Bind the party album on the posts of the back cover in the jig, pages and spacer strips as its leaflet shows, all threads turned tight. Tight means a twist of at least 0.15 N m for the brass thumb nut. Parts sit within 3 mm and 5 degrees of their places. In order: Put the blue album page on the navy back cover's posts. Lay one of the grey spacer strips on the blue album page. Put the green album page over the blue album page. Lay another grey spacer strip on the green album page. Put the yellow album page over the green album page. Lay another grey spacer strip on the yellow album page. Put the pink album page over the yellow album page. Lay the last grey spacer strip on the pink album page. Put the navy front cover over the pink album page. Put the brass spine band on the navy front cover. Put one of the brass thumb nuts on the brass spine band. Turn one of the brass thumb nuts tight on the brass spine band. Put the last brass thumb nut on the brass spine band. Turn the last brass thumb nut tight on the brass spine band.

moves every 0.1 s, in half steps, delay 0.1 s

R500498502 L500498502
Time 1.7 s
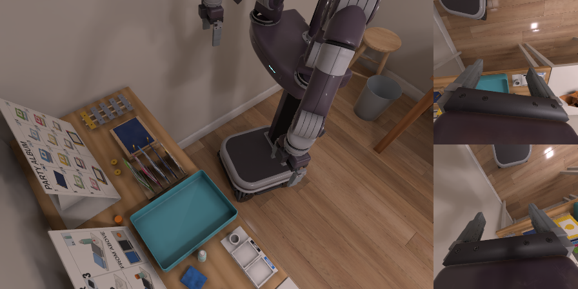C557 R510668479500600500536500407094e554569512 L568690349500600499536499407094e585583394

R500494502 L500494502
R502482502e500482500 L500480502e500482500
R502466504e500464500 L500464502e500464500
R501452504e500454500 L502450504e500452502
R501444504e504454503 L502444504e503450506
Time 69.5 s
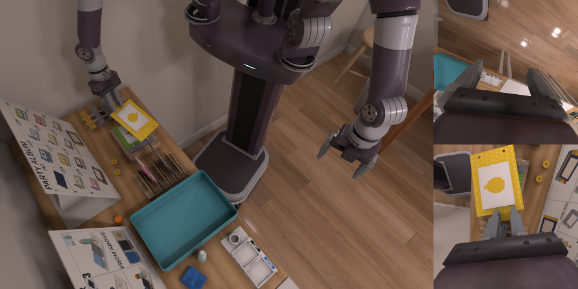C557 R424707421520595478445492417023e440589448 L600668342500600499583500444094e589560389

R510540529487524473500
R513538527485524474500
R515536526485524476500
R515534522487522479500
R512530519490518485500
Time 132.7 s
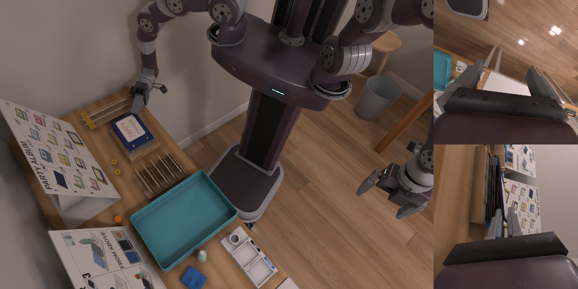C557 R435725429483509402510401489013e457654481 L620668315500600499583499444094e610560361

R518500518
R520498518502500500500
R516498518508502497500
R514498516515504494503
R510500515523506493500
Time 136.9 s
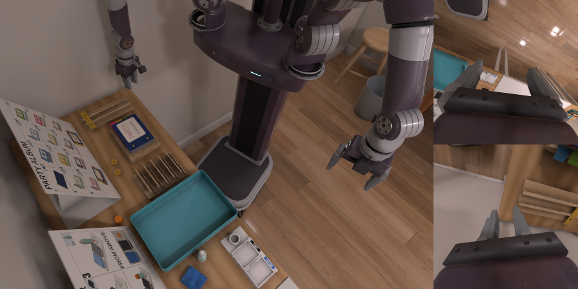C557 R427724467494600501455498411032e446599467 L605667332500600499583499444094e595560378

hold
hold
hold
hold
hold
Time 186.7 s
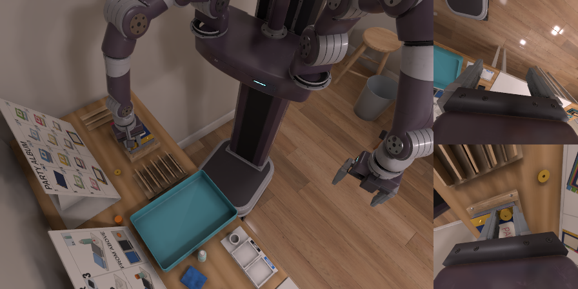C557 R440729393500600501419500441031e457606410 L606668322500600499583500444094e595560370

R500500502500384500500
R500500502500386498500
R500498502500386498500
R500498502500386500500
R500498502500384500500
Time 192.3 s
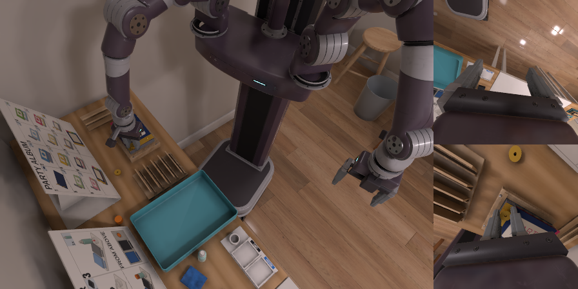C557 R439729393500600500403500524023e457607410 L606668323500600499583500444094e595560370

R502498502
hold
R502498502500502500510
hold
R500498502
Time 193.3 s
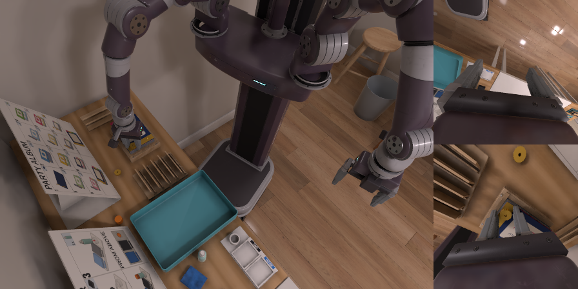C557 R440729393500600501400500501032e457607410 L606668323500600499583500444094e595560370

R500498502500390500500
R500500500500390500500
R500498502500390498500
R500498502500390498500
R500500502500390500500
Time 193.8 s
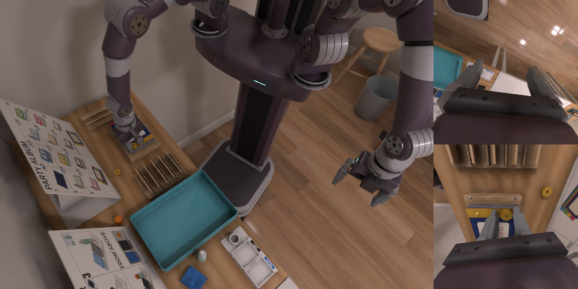C557 R440729393500600500444500417032e457606410 L606668322500600499583500444094e595560370

R500500502500390500500
R500498502500388500500
R500498502500390500500
R500498502500390500500
R500498502500390500500
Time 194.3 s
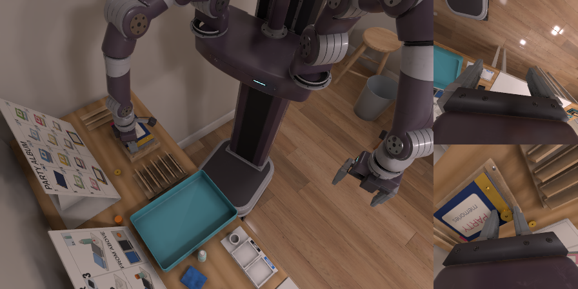C557 R440729393500600500538500408032e457606410 L606668322500600499583500444094e595560370

R500498502500414500500
R500498502500456500500
hold
hold
R496488497500502500503
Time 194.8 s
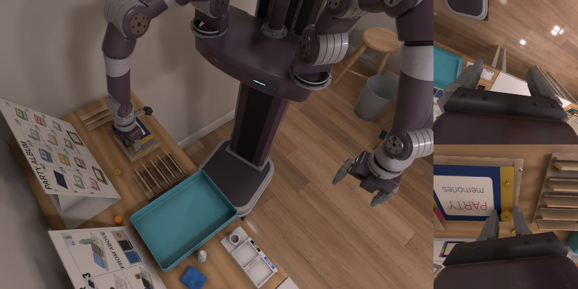C557 R440729393500600500577500437032e457606410 L606668322500600499583500444094e595560370

R490476487500504500505
R475474465502514502500
R461484444502522502500
R451506430500530502500
R448528426500532502500
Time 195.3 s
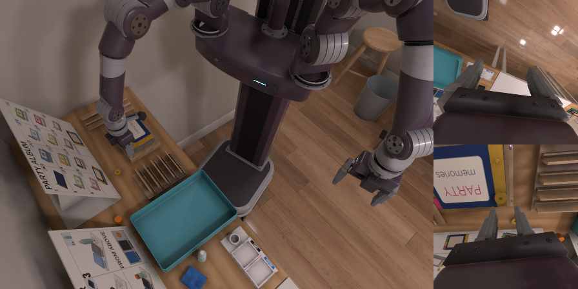C557 R433725384499600501570502428037e457606408 L606668323500600499583500444094e595560370

R460548437498530500500
R472554453498524498500
R487544473496514499500
R495528489496506501500
R500512498
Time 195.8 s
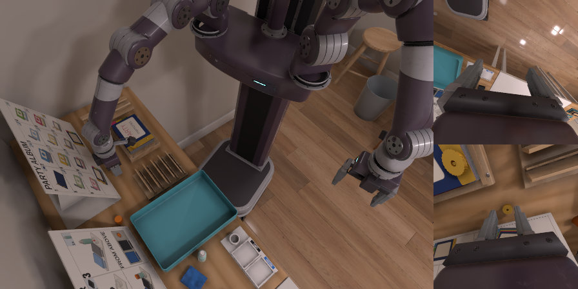C557 R425736371500600501554501416037e456626405 L606668322500600499583499444094e595560370

R500504500
hold
hold
hold
hold
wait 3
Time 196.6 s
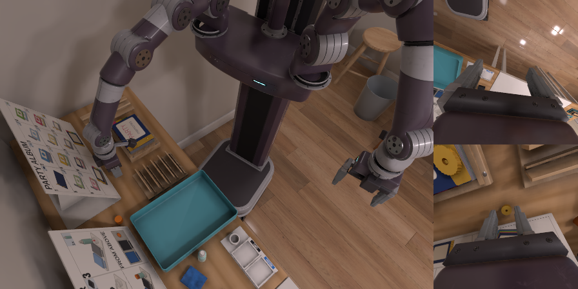C557 R425737371500600501553501415037e456628405 L606668323500600499583500444094e595560370

R502504502500502500500
R502510502500502500497
R502518502
R502522502
R502518502
R501514504
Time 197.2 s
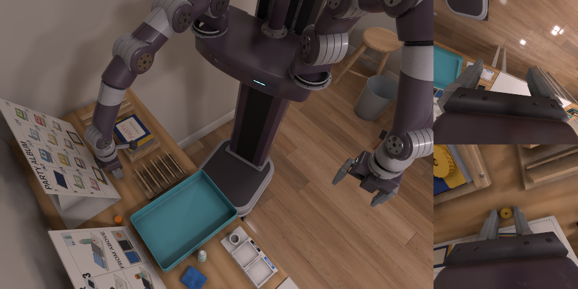C557 R425741370500600501553501415034e457632405 L606668322500600499583500444094e595560370

R500506502
R500504502
hold
hold
R501502504
R501500504
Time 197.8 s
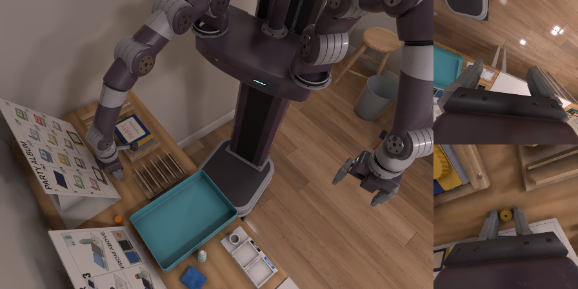C557 R426742370500600500553500415034e457634405 L606668323500600499583500444094e595560369

hold
R500498502
hold
hold
R501498504500500500465
hold
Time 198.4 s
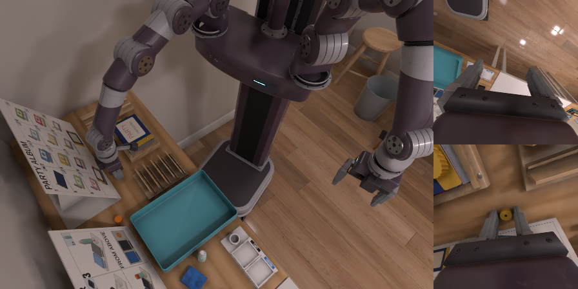C557 R426742370500600501553501415023e457633405 L606668322500600499583500444094e595560370

hold
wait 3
R502484502
R503468506500496500500
R505448511500488500500
R510436519502480500500
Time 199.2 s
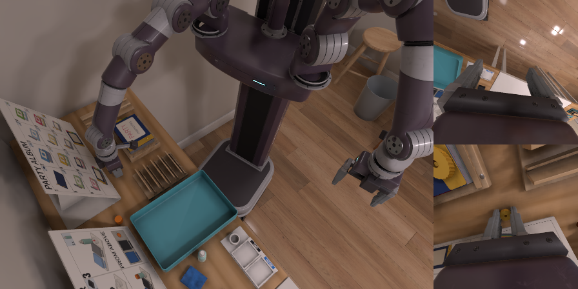C557 R426739371500600500554501416023e457630405 L606668322500600499583500444094e595560370

R515428524504474499500
R518430528504470499500
R515440524502472500500
R513454521502478500500
R508470513502486500500
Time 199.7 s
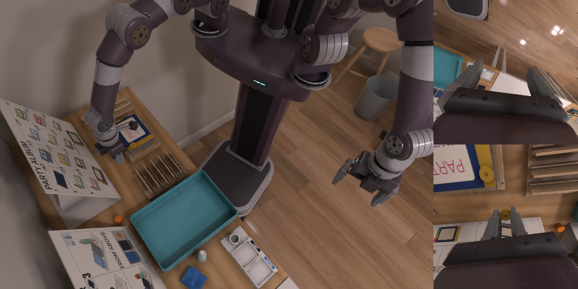C557 R429723376499600501571502429023e457610406 L606668323500600500583500444094e595560370

R503486508502492500500
hold
R500498502
hold
hold
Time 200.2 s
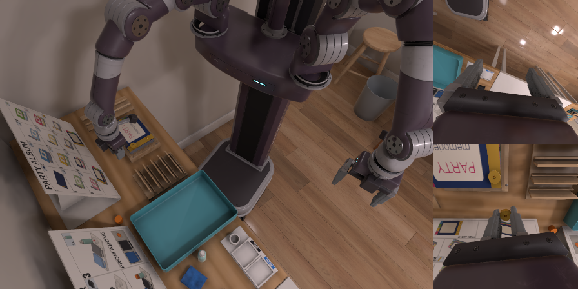C557 R430719378498600502576503435023e458606407 L606668322500600499583500444094e595560370

B496501500
B484504501
B470507501
B464508501
B469507501
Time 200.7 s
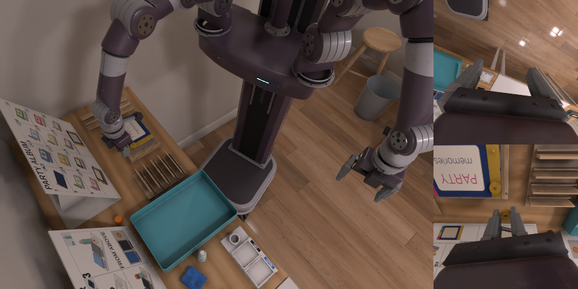C557 R438719384499600502576503435023e466605414 L614668329500600499583499444094e603560377

B483504501
hold
hold
hold
hold
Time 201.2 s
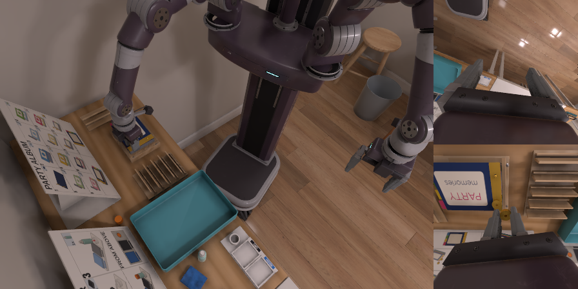C557 R441720386499600503576503435023e469606416 L617668332500600500583500444094e606560379

R507490509498500500500
hold
hold
hold
hold
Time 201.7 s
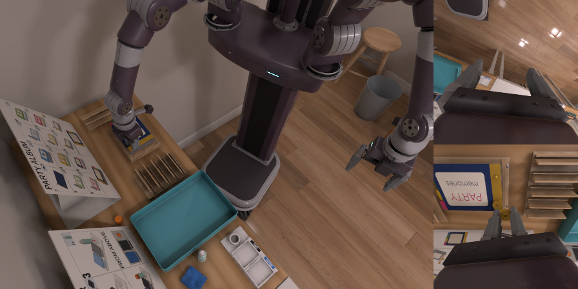C557 R442719387499600502576502435023e469605416 L618668333500600499583500444094e606560380

hold
R505498509500494500500
R510500515500486500500
R515502522498476500500
R518504528498468498500
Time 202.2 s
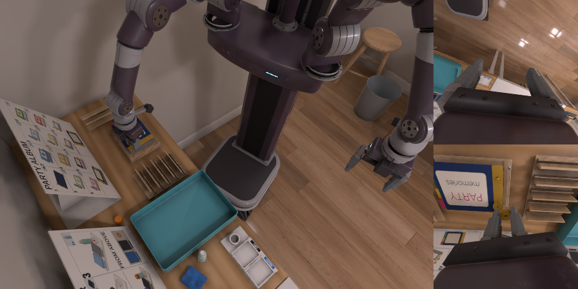C557 R443719388499600502580502440023e469605416 L617668333500600499583500444094e606560380

R521506536500464498500
R523506537500462498500
R525506539500462498500
R523504537500462498500
R521506536500466500500
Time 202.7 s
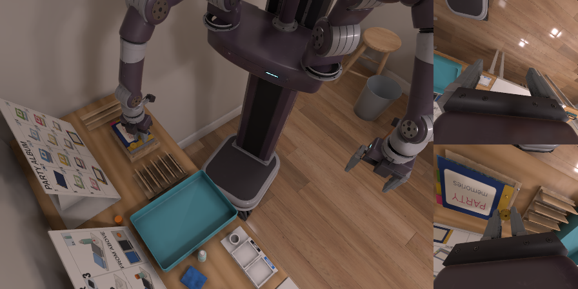C557 R448721397500600500595500469023e469602419 L617668332500600499583500444094e606560379

R518510530500472500500
R510510519500482500500
R505508509
R502504504500496500500
R500502502500490500500
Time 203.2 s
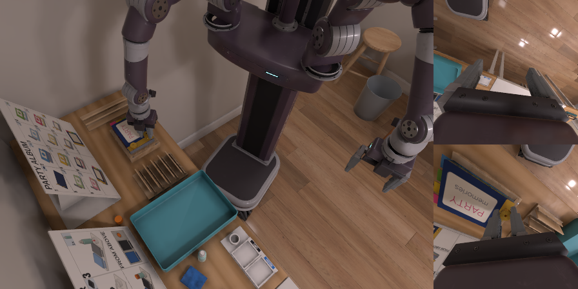C557 R451724402500600500599500487023e469602420 L617668332500600499583500444094e606560379

R500500502500454500500
R500498502500414500500
R500498502500390500500
R500498502500386500500
R500498502500384500500
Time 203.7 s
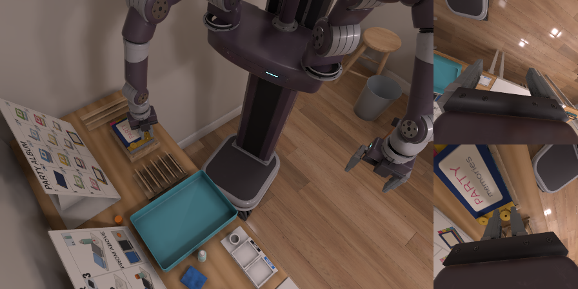C557 R451724402500600500588500547023e469602420 L617668333500600499583500444094e606560379

R500498502500384500500
R500498502500386500500
R500500502500384500500
R500500502500386500500
R500498502500394500500
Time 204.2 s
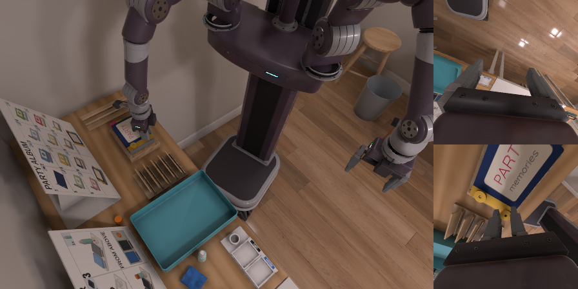C557 R451724402500600500503500600023e469602420 L617668332500600499583500444094e606560379

R501498504500430500500
hold
R500498502
hold
hold
hold
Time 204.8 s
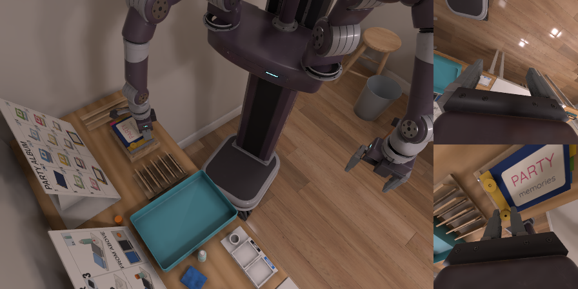C557 R451724402499600500463499593023e469602420 L617668332500600499583500444094e606560379

R500498502500498500500
hold
hold
R500504502
R500510502500498498500
R500510502
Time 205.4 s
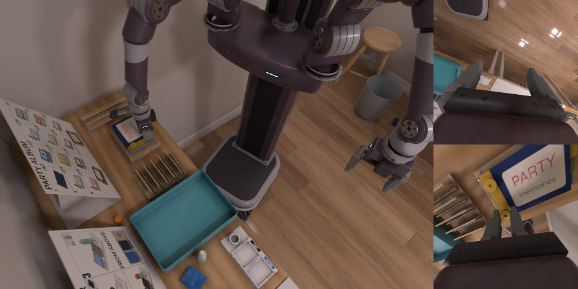C557 R451725402500600501462499593023e469602420 L617668333500600499583500444094e606560379

R500506502
R500502500498500500500
hold
R500500502
R500502502
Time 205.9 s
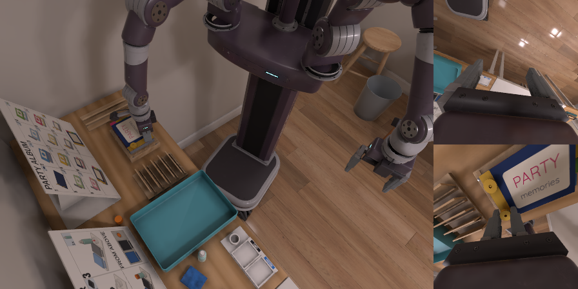C557 R451726402500600500462500592023e468604420 L617668333500600499583500444094e606560379

R500504502
R500506502
R500506502
R500506502
R500504502
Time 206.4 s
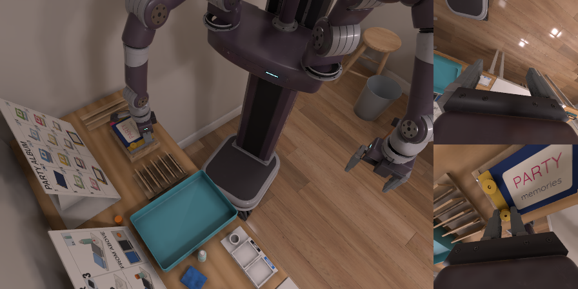C557 R451728402500600500462500592023e468606420 L617668332500600499583500444094e606560379

R500502502
R500502502
hold
hold
R500502502500546500500
R500502502500592500500
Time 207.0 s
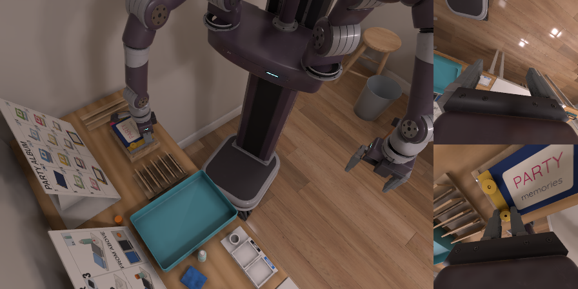C557 R451728402500600500472500596023e468606419 L617668333500600499583500444094e606560379

R500502502500614500500
R500502502500616500500
R500502502500618500500
R500502502500618500500
R500502502500618500500
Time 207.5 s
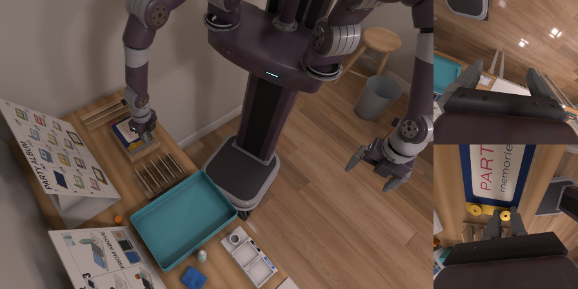C557 R451728402500600500560500580023e468606419 L617668332500600499583500444094e606560379

R500502502500616500500
R500502502500618500500
R500502502500618498500
R500502502500616498500
R500502502500616500500
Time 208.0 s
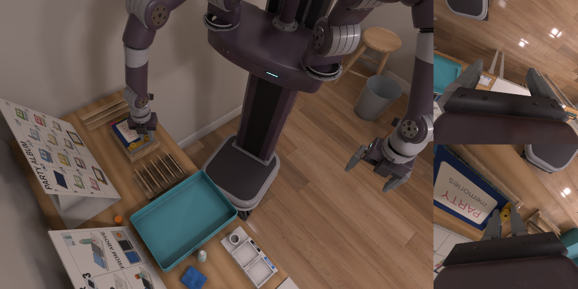C557 R451728402500600500598500479023e468606419 L617668333500600499583500444094e606560379

R501502504500618500500
R501502504500616498500
R501502504500616498500
R501502504500618500500
R500502502500618500500
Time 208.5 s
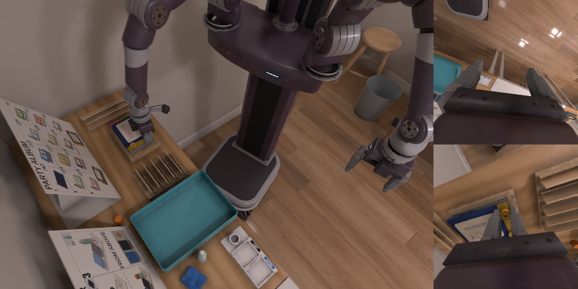C557 R451728402500600500531500405023e468606419 L617668332500600499583500444094e606560379

R502502502500618500500
R502502502500618500500
R502502502500616500500
R501502504500618500500
R501502504500616500500
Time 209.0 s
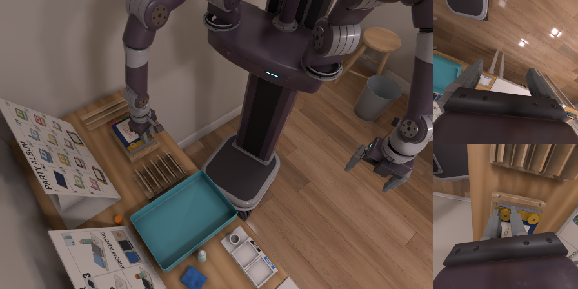C557 R451728402500600500442500419023e468606419 L617668333500600499583500444094e606560379

R500502502500616500500
R502502502500616500500
R502502502500618500500
R500502502500610500500
R500500502500570500500
